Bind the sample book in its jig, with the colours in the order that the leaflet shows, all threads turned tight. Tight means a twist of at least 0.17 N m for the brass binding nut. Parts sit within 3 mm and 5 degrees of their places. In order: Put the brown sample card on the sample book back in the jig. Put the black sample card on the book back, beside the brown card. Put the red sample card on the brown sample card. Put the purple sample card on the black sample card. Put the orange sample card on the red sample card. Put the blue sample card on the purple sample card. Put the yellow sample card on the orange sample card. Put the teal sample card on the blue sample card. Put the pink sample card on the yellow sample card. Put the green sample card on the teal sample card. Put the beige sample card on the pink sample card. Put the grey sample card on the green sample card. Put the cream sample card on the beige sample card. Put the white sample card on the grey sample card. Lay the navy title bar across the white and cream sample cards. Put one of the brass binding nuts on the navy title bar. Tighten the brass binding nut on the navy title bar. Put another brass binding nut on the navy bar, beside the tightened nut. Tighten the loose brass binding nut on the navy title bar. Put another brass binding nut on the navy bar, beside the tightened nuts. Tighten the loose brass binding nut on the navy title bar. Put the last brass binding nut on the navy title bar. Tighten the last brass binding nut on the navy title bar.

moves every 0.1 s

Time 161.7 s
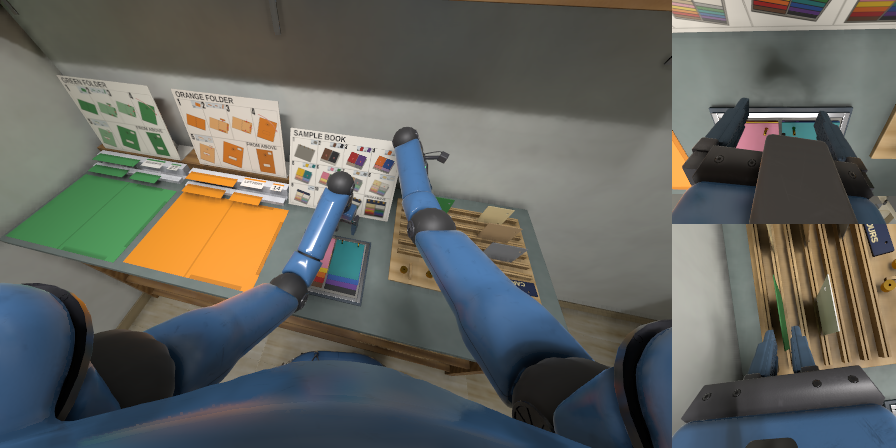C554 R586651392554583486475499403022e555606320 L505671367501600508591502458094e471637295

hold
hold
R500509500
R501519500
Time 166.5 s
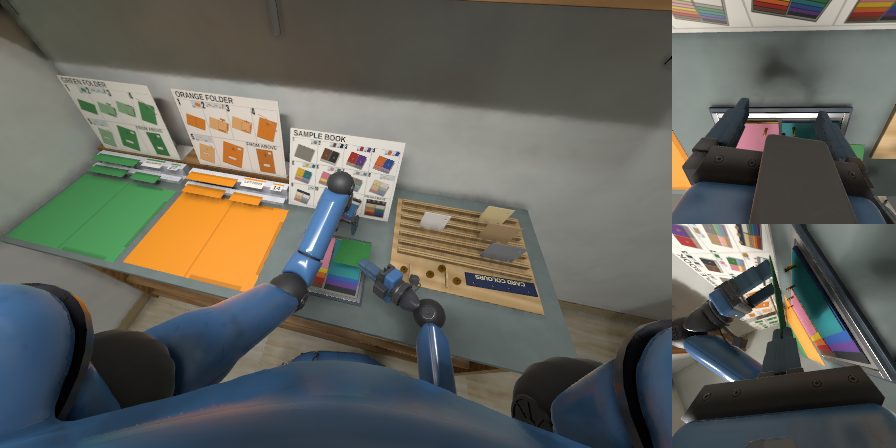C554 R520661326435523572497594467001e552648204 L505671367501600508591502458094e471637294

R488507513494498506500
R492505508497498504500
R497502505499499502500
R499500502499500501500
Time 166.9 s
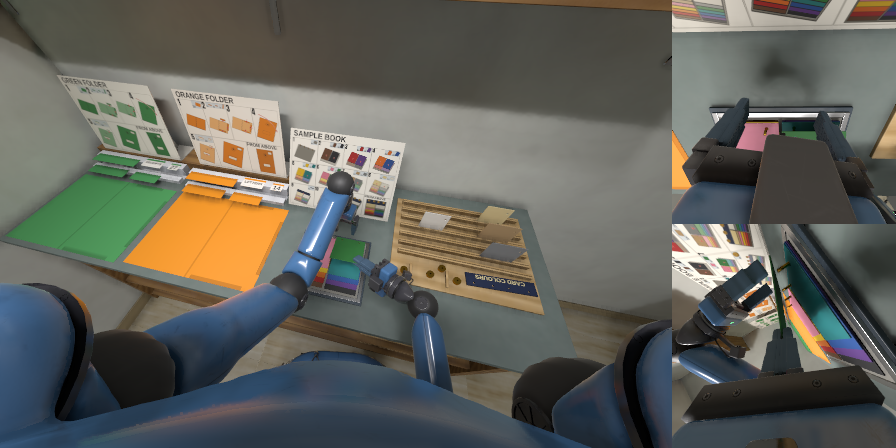C554 R517663331431523569491592461001e554650210 L505671367501600508591502458094e471637295

R500500500
hold
hold
R500502500
R501505501500499500500
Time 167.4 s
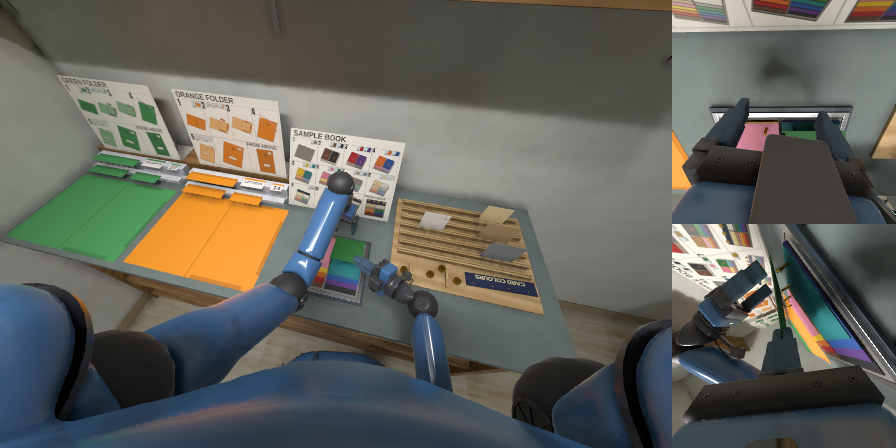C554 R517663331431523569491591460001e554650211 L505671367501600508591502458094e471637295

R501507501
R500509501
R500508500
R500502499500500500500
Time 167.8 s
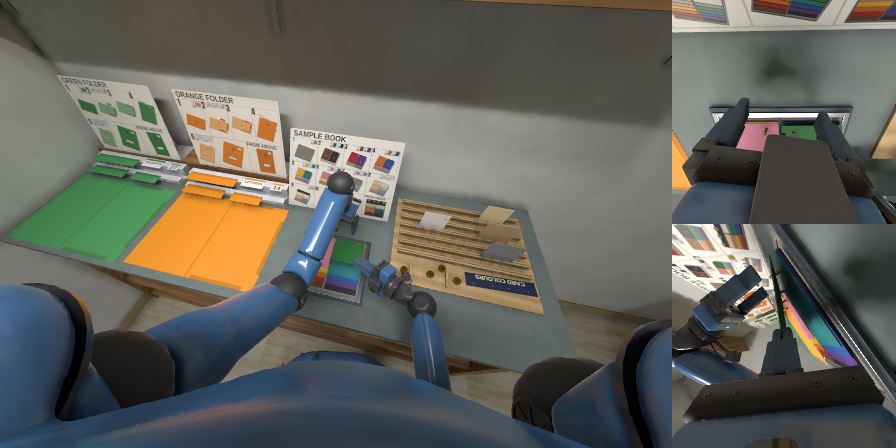C554 R517667331431522568491591461001e554651211 L505671367501600508591502458094e471637295

R500500499
hold
R500500500500500500521
hold
hold
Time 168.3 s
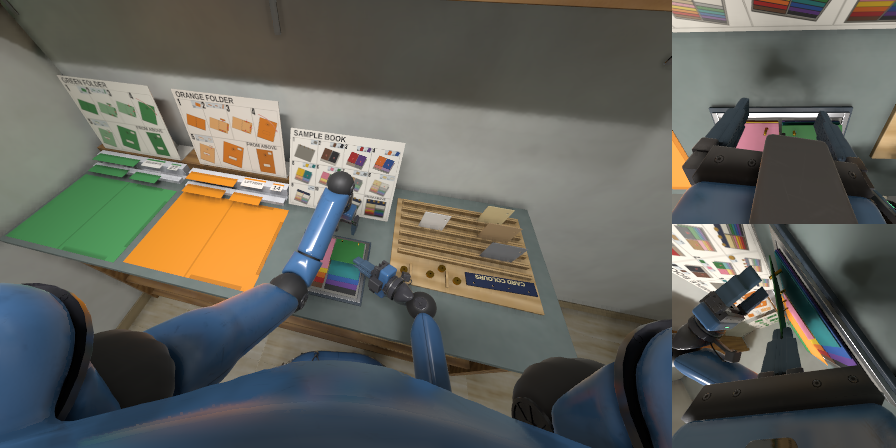C554 R517667331431522569490592461001e554650211 L505671367501600508591502458094e471637295

hold
hold
hold
R500500499
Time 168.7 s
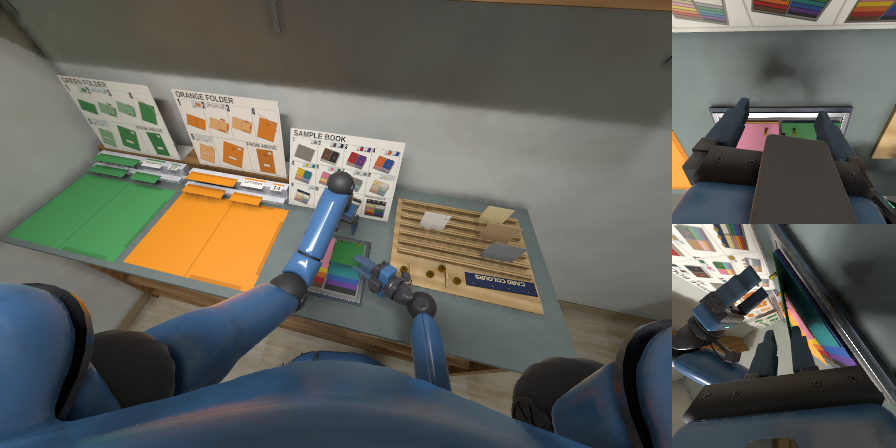C554 R517667331431522569490592461022e554650211 L505671367501600508591502458094e471637295

R499503497501498494500
R498507494503496486500
R498509492504495483500
R499510492504494483500
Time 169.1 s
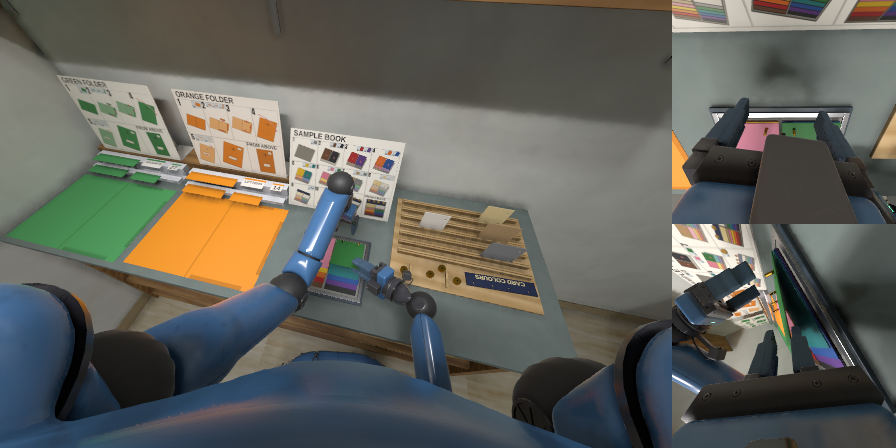C554 R516669329432531566508593464022e554650210 L505671367501600508591502458094e471637295

R499509490504495483500
R500507487504496485500
R503503483502498490500
R508498481498501494500
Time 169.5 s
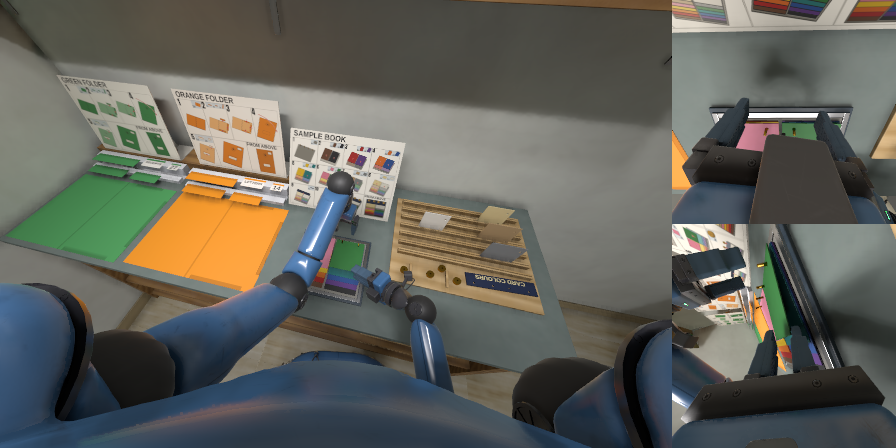C554 R517672323436542564530591470022e556649206 L505671367501600508591502458094e471637295

R521494496494507493500
R538493519490514489500
R548493529488517487500
R552493528488518487500
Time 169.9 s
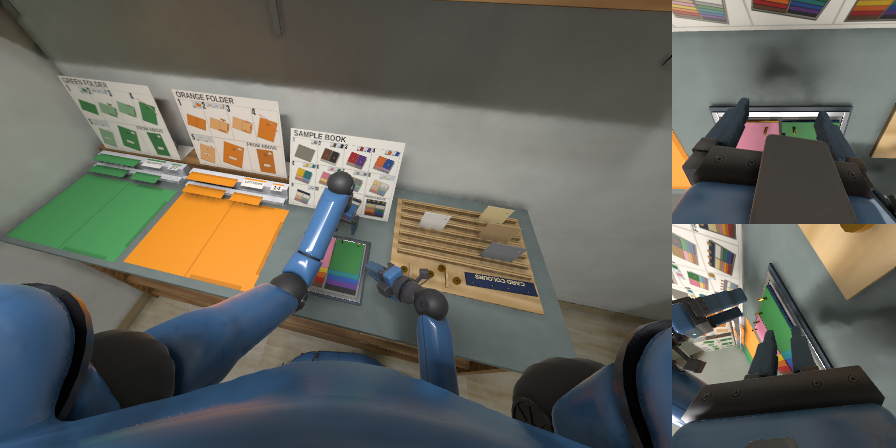C554 R531670328455559567536580453022e554650211 L505671367501600508591502458094e471637295

R554493525489517487500
R555493522489517488500
R555492520489517488500
R555491520490516488500
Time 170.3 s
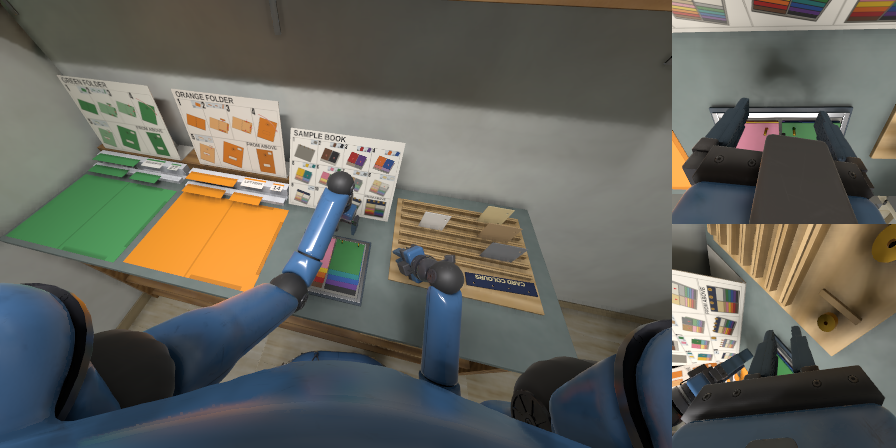C554 R556667337484576563535564431022e553654228 L505671367501600508591502458094e471637295

R555491520490516488500
R555490519489517488500
R554488519488517489500
R554487518488517489500
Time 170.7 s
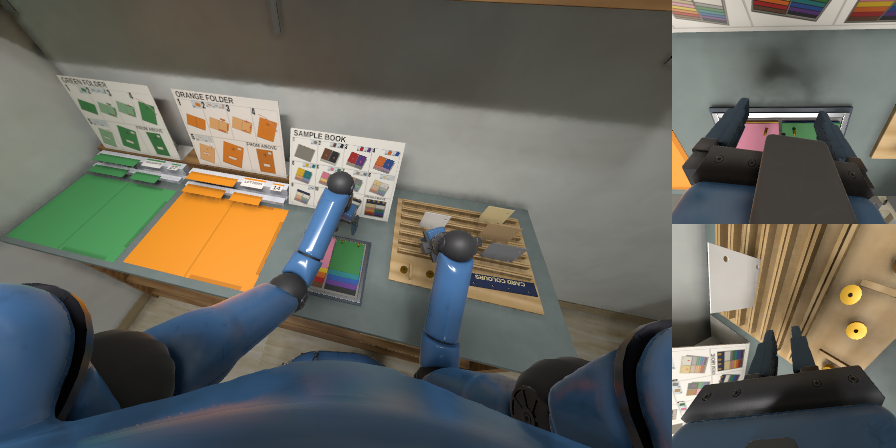C554 R580662345512586550525546415022e557654250 L505671367501600508591502458094e471637295

R554487517488517489500
R553486517488517489500
R553486517488517488500
R553486515487517488500
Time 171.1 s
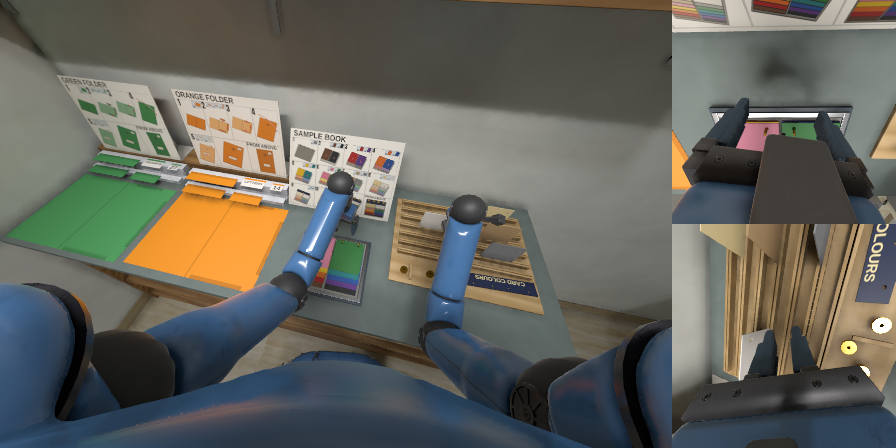C554 R601657352534589531510529405022e564649272 L505671367501600508591502458094e471637295

R554486513487517488500
R554487511487517488500
R550490509488515490500
R543492506490513491500
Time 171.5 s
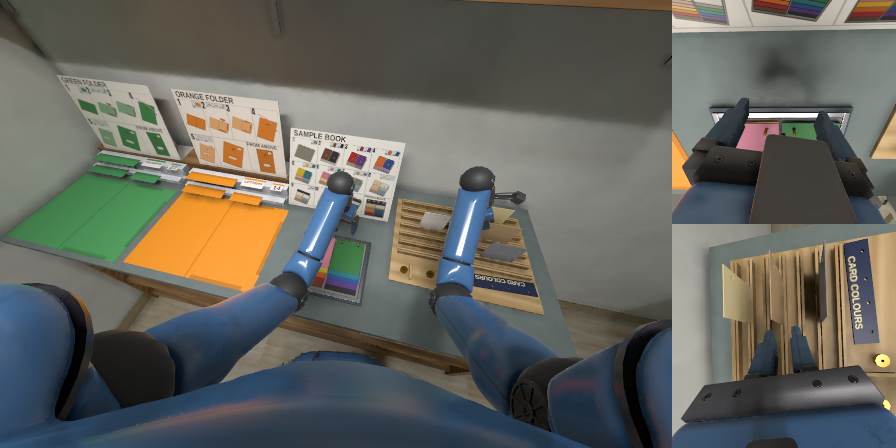C554 R627652357555584498486507401022e572638290 L505671367501600508591502458094e471637294

R532495504492509493500
R521496503495506496500
R510497502498503498500
R503498501
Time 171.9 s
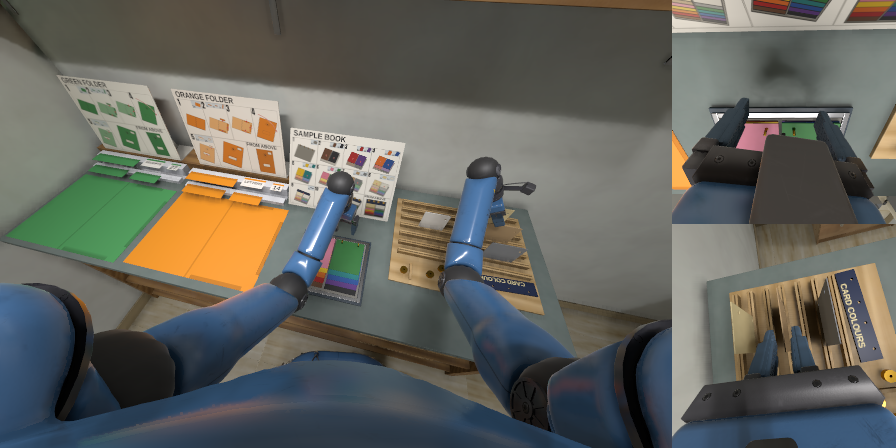C554 R637650358559579485476500403022e576632297 L505671367501600508591502458094e471637294

R500500500500500499500
hold
hold
R500505500
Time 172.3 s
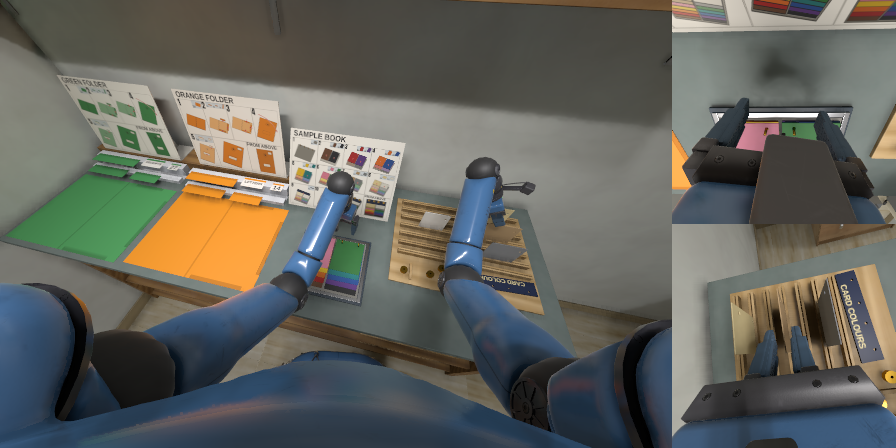C554 R637650359560579485475500403022e576632297 L505671367501600508591502458094e471637295

R500511500
R500514499
R499515500
R499515500
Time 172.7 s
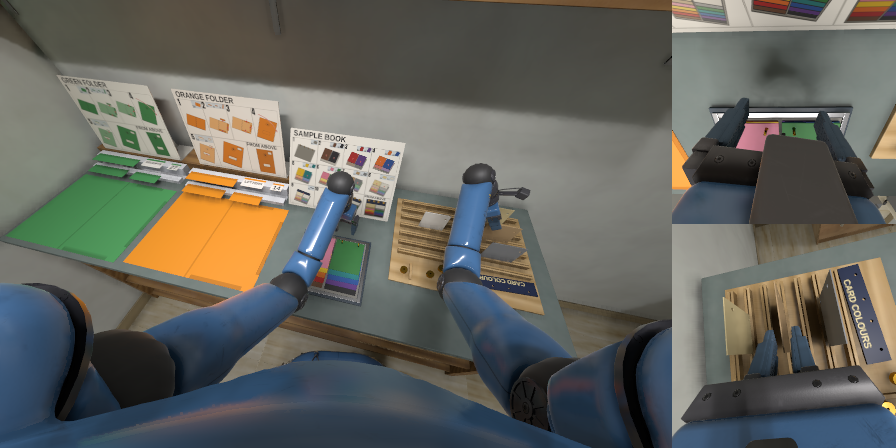C554 R637656359560579485475500403022e575633295 L505671367501600508591502458094e471637295

R499514500
R500509499
hold
R500500500
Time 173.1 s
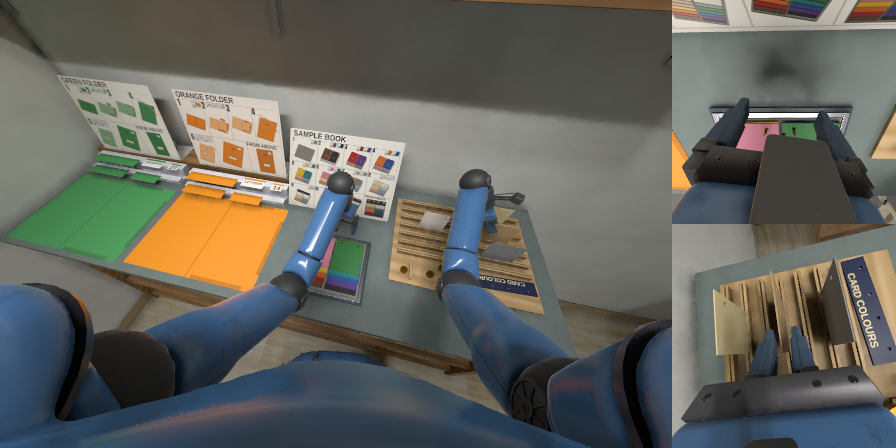C554 R637661359560579485476500403022e575634294 L505671367501600508591502458094e471637295

R500500500500500500478
hold
hold
hold
hold
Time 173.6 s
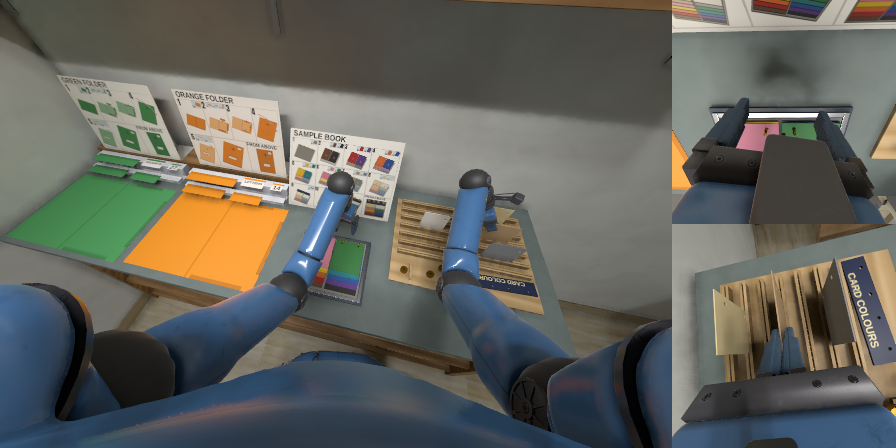C554 R637661359560579485475500403002e575634294 L505671367501600508591502458094e471637295

hold
hold
hold
R500487500
R498476499501499500500
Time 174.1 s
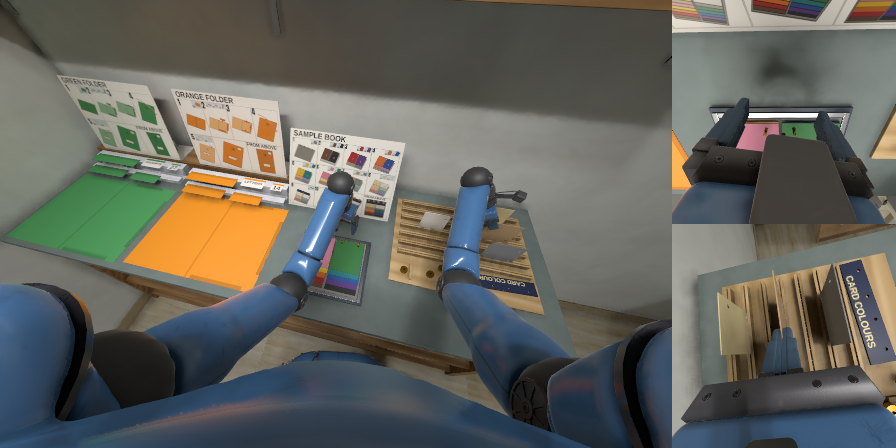C554 R637657358560579485476501403001e575634295 L505671367501600508591502458094e471637295

R490481496509495499500
R481492493517491498500
R473496489520490497500
R468496486521491496500
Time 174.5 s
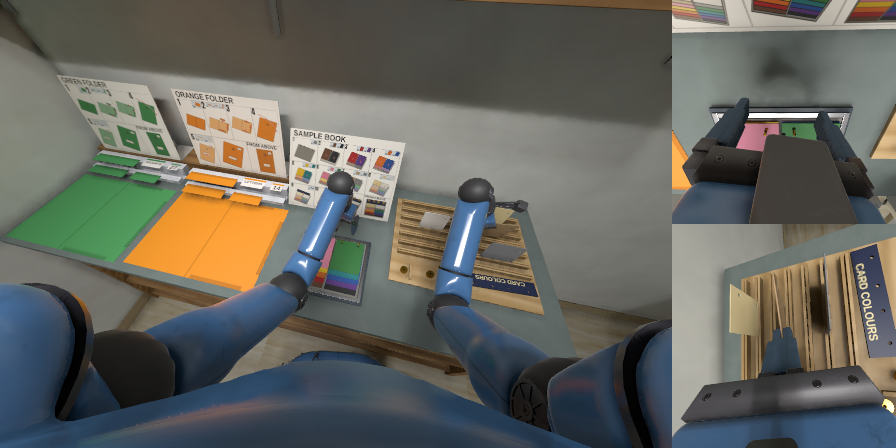C554 R627653355563577513489526404001e569643283 L505671367501600507591502458094e471637295

R464499484521492496500
R462501484521492497500
R462502484522492497500
R463503483522492498500
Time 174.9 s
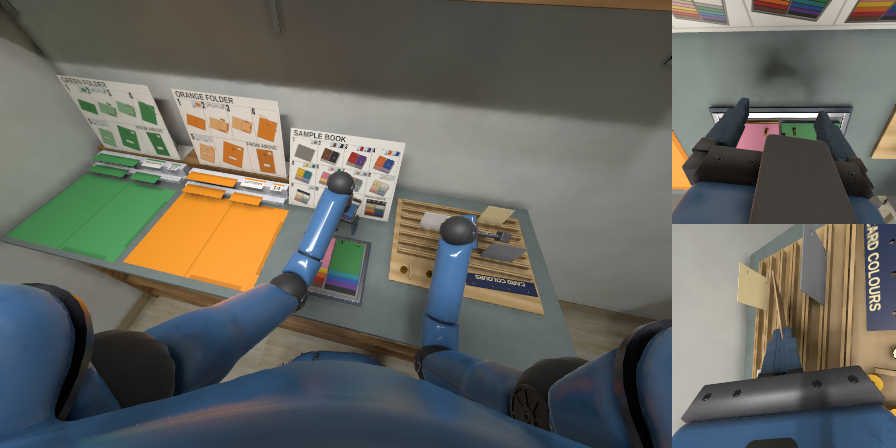C554 R610653348563564545502556417001e559653257 L505671367501600507591502458094e471637295

R463503483521491499500
R463504483520489500500
R460505483518486502500
R458505483517484504500
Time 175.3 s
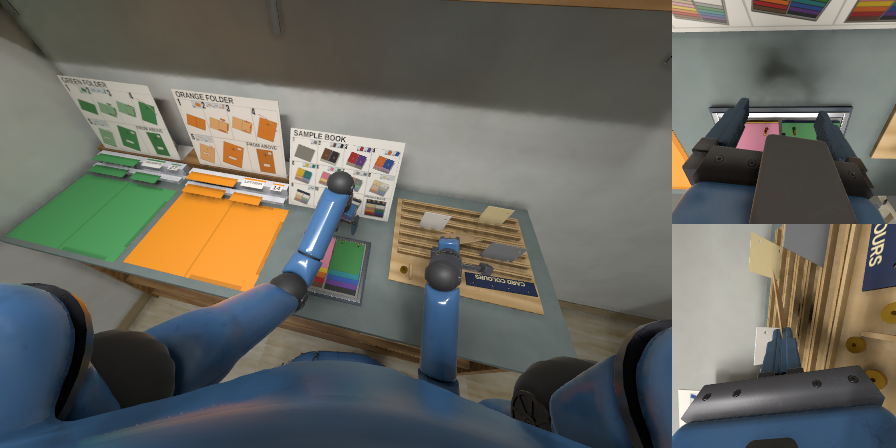C554 R593655340551547572514578439001e553654227 L505671367501600508591502458094e471637295

R456504481515483505500
R453504479513482507500
R451503478512481509500
R450502477511481510500
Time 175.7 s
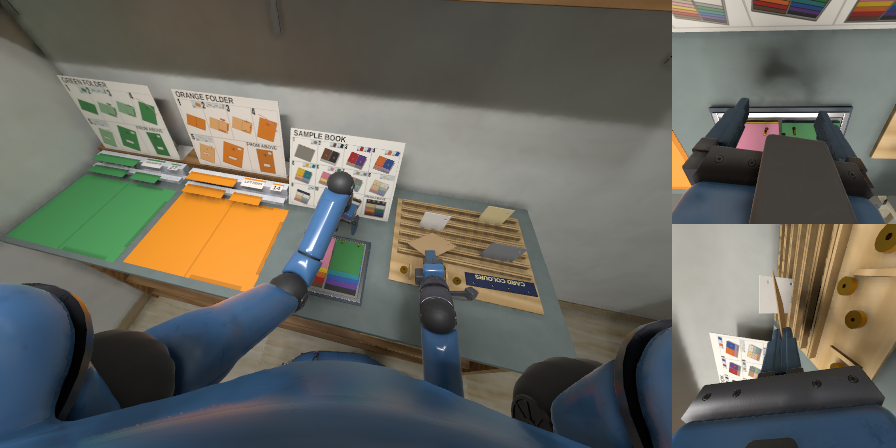C554 R572656331524535591518590460001e552646201 L505671367501600508591502458094e471637295

R450500476509482511500
R450498477507482513500
R449498481505481514500
R447500487503481514500
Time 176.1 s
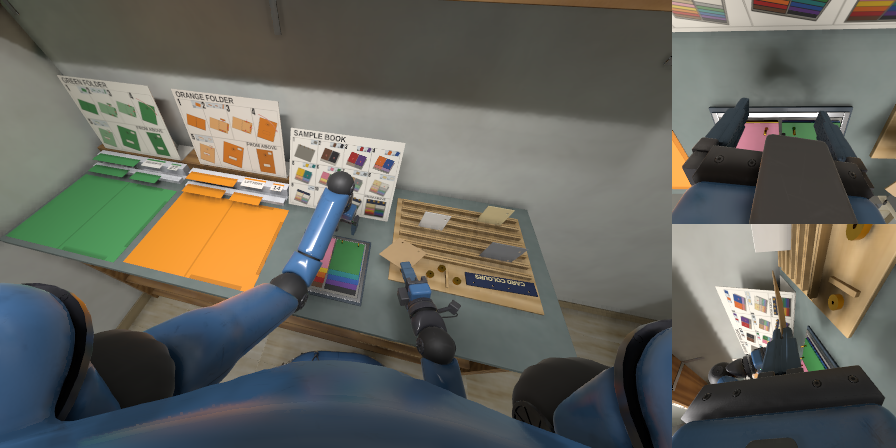C554 R550655322492527596509596473001e555638186 L505671367501600508591502458094e471637295

R444502496501481513500
R442504503499480513500
R442506510498480512500
R442508514498481510500
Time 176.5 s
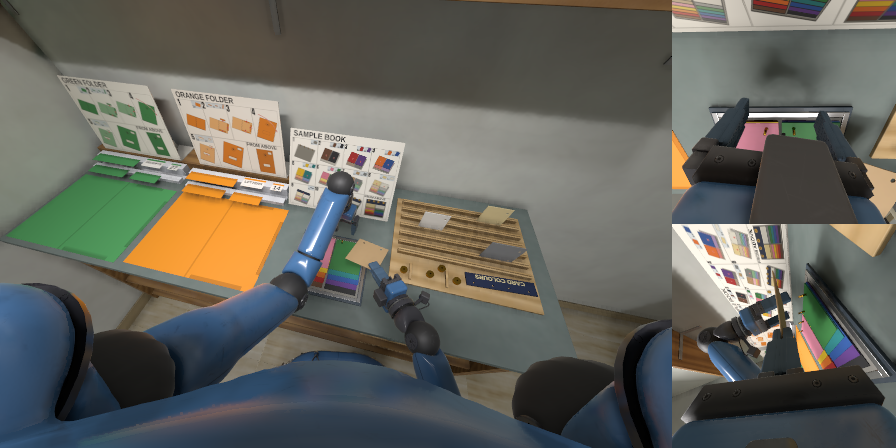C554 R528656323464524590498596474001e564641191 L505671367501600508591502458094e471637295

R443509518497483508500
R445509521496486507500
R448509524496489506500
R452510525496491505500
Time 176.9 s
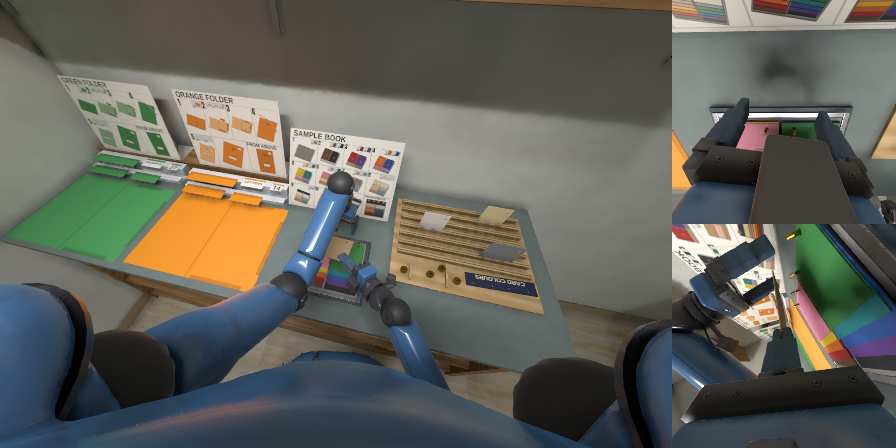C554 R502660333442522579493594468001e566649210 L505671367501600508591502458094e471637295

R462511522496493503500
R474512518497495502500
R483510513498497502500
R490506508
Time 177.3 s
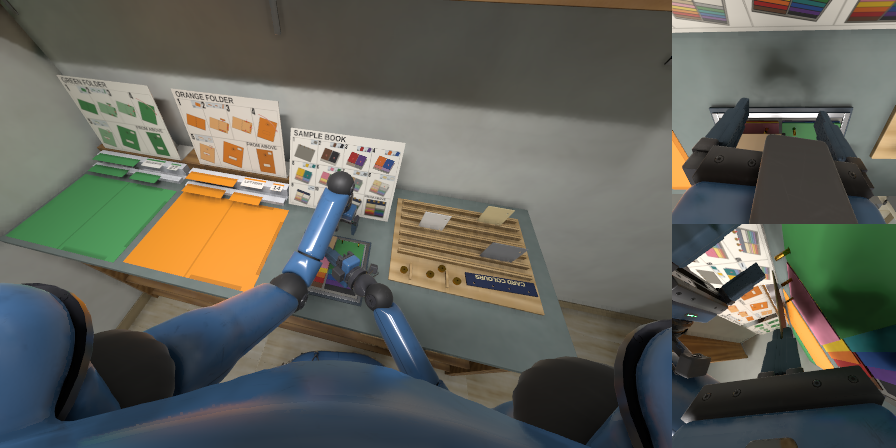C554 R492665340437523574491593464001e563653223 L506671367501600508591502458094e471637294

R495503503
hold
hold
hold
R499502502500499500500
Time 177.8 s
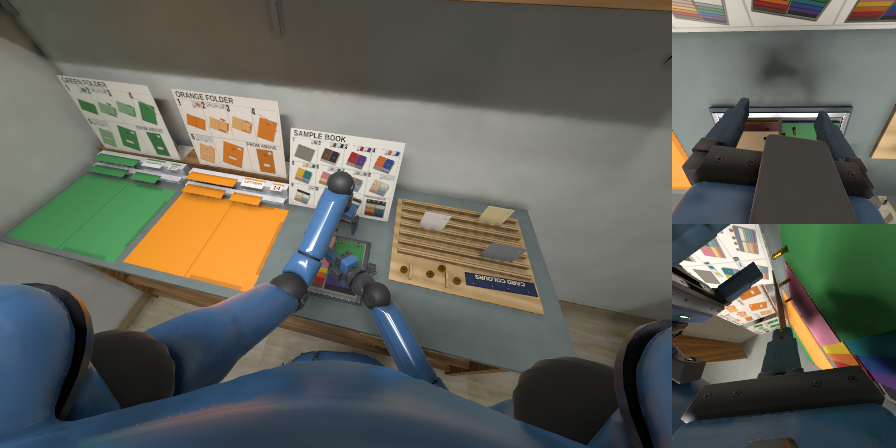C554 R491665341437523574491593464001e562654225 L505671367501600508591502458094e471637295

R499505502
R500508501
R500509500
R500506500
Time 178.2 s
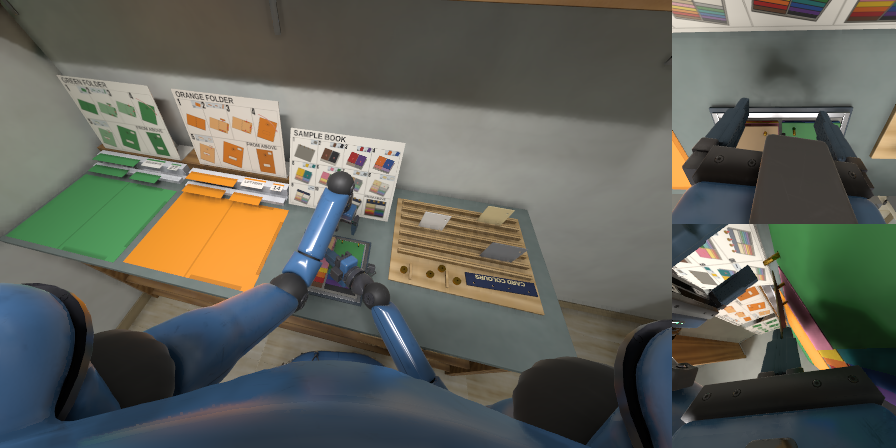C554 R491668341436523574491593464001e562654225 L505671367501600508591502458094e471637295

hold
hold
R500500500499500500521
hold
hold
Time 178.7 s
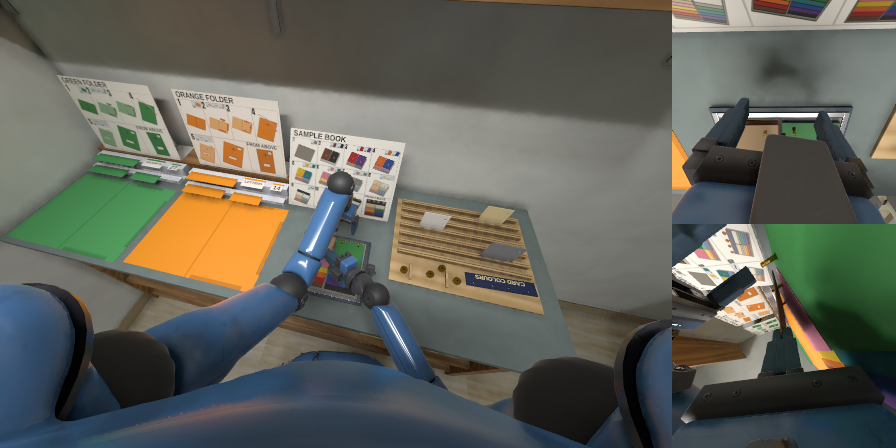C554 R491669341436523574491593463005e562654225 L505671367501600508591502458094e471637295

hold
hold
hold
R500500499501499499500
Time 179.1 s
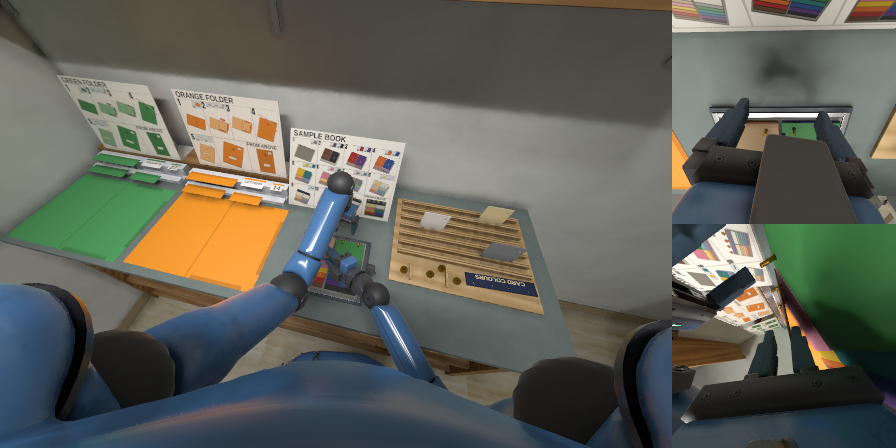C554 R491669341436523573491593463022e562654225 L505671367501600508591502458094e471637295

R500502497501497493500
R499505494501496486500
R499506493502495482500
R499506492502495482500
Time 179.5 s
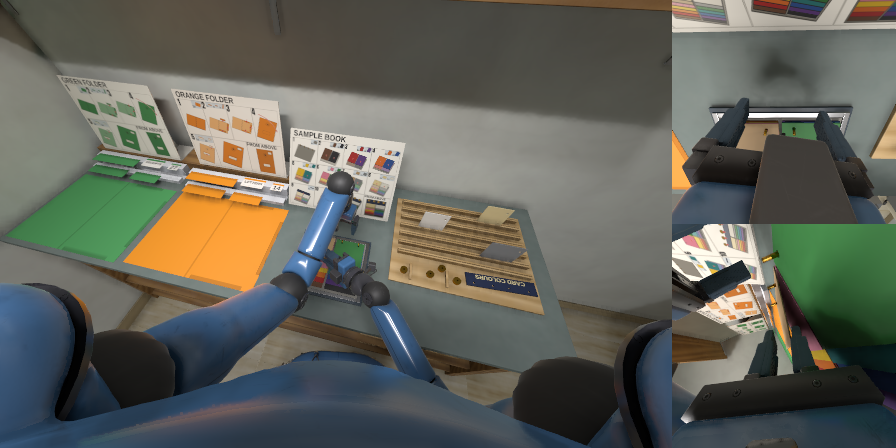C554 R491671339437533570511593465022e562654226 L505671367501600508591502458094e471637295

R500503488502496486500
R503501484501497489500
R510498486500501490500
R519494493499506490500
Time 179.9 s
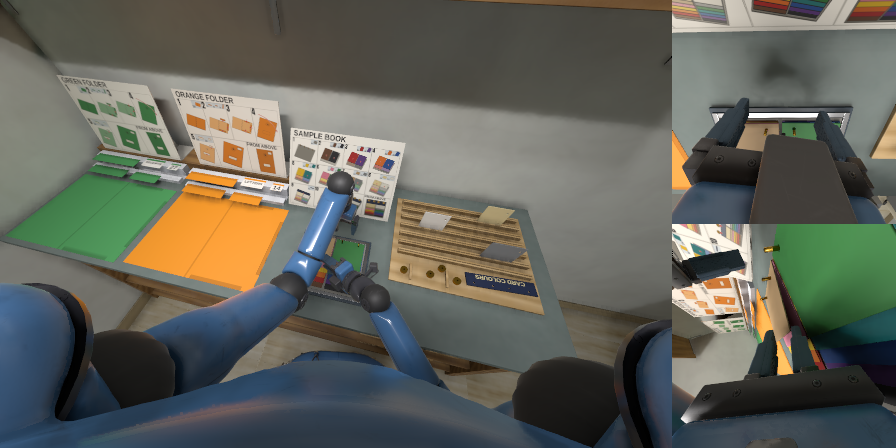C554 R492672334441543569528590468022e564653223 L505671367501600508591502458094e471637295

R533491508498512488500
R545490521497517484500
R552491524496518482500
R556492521496518483500
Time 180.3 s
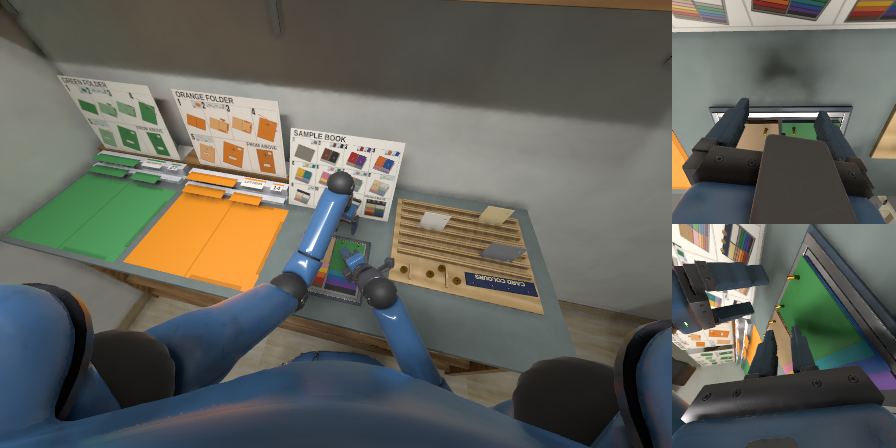C554 R511668340470557576541580456022e562654225 L505671367501600508591502458094e471637295

R557493517495519483500
R558493514493519483500
R558493510492518484500
R559493507492518484500
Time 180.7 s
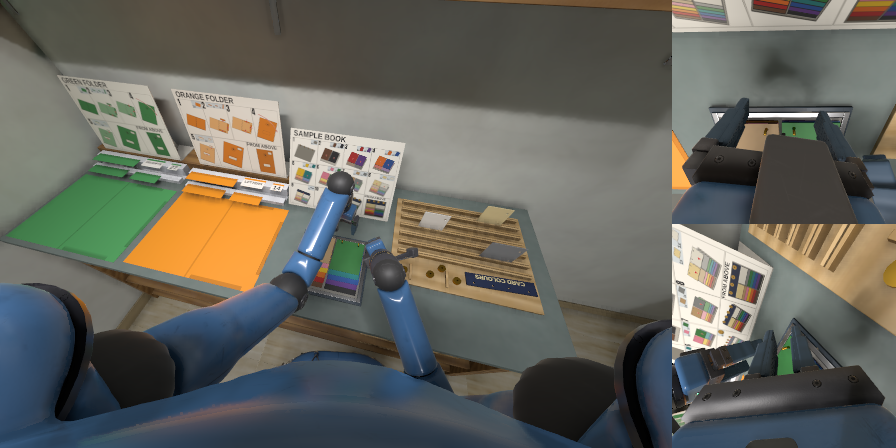C554 R533665345503566575544566439022e558655233 L505671367501600508591502458094e471637295

R559493505491519484500
R558493503490519485500
R558492501490519486500
R559491499490519486500
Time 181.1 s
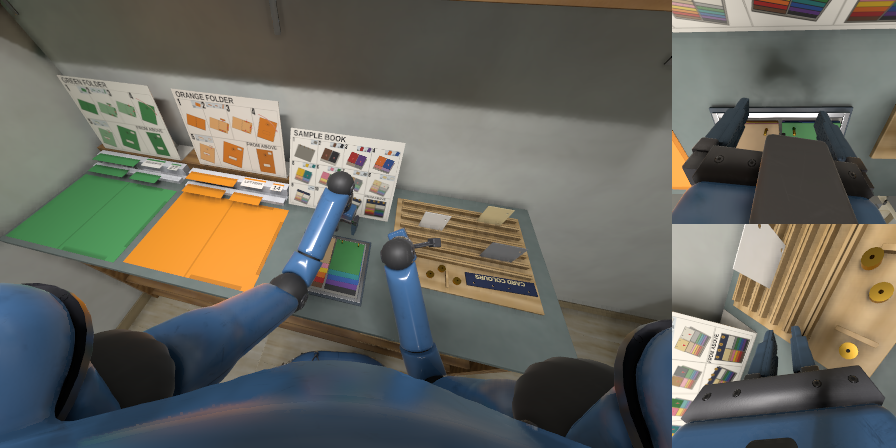C554 R563661347541571557535545418022e554655244 L505671367501600508591502458094e471637295

R558490498490518486500
R557489497490518486500
R557489496490518486500
R556490496491518487500
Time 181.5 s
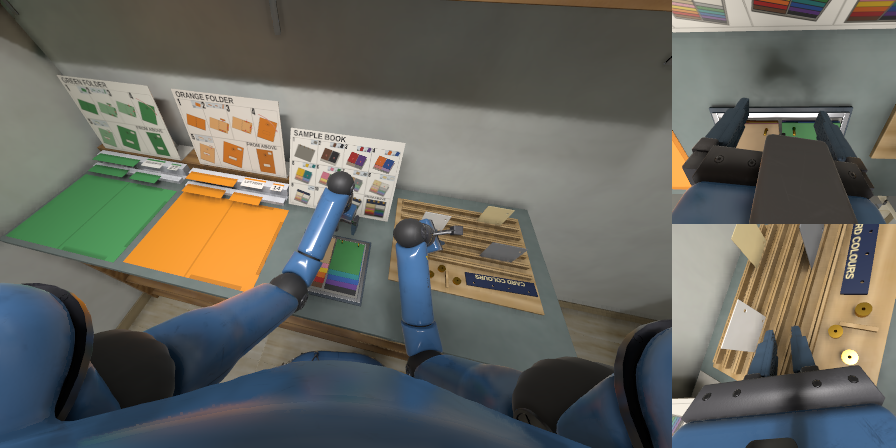C554 R588657345568566531518526405022e554654256 L505671367501600508591502458094e471637295

R556490495491517487500
R556490494490516487500
R556491494490516488500
R554491493491516488500
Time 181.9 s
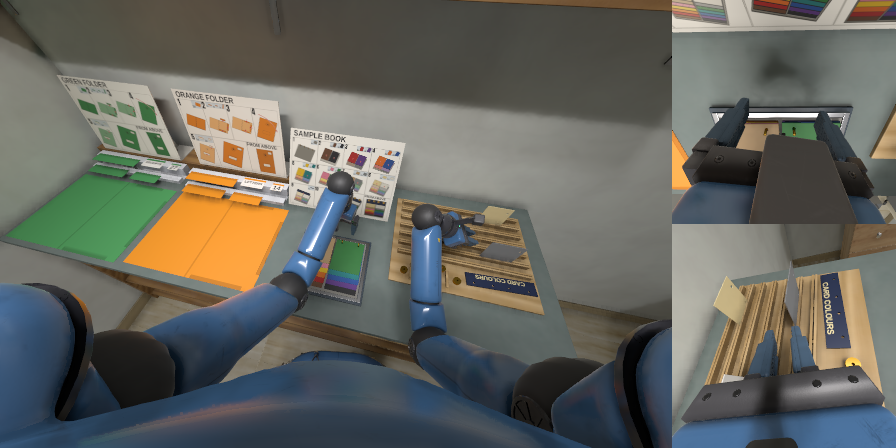C554 R613652342584554502496511401022e558651267 L505671367501600508591502458094e471637295

R548493493491514490500
R541495494492512492500
R530496496494509494500
R518498498496505496500
